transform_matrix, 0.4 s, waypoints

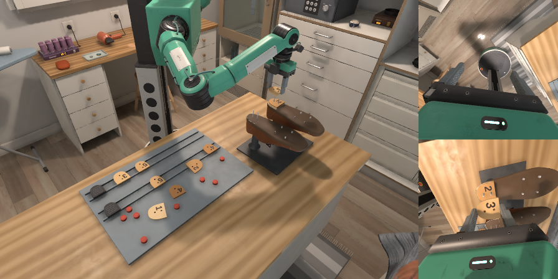R 523 -404 238, 0 0 -100, 77 -63 0, 53. L 416 184 371, 0 0 -100, 0 -100 0, 110. Base. Camera 376 -1391 797, -9 75 -65, 99 12 0
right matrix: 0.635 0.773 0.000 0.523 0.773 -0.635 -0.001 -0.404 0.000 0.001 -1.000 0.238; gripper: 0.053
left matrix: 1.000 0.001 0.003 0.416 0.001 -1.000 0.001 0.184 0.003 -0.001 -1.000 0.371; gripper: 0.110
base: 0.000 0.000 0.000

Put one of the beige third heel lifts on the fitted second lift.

right matrix: 0.636 0.771 0.001 0.522 0.771 -0.636 0.002 -0.404 0.002 0.000 -1.000 0.235; gripper: 0.043
left matrix: 1.000 0.001 0.002 0.416 0.001 -1.000 0.001 0.184 0.002 -0.001 -1.000 0.371
